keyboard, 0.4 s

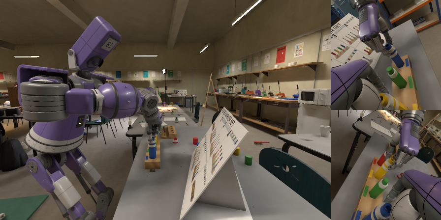R -64 239 652, 0 100 -1, 20 1 98, 14, tips 14 25 124, 15 66 125, 7 44 67, -10 41 59. L -69 239 810, 0 100 1, -42 -1 91, 13, tips 16 -27 124, 16 -67 125, 7 -44 68, -10 -40 60. Base. Camera 1181, 0 15 99, 100 1 0

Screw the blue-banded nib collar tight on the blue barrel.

R> w1 e36 x14 middle 0 0 -3 ring 0 1 -2 L> r1 e37 x13 middle 0 0 -4 ring 0 -1 -2
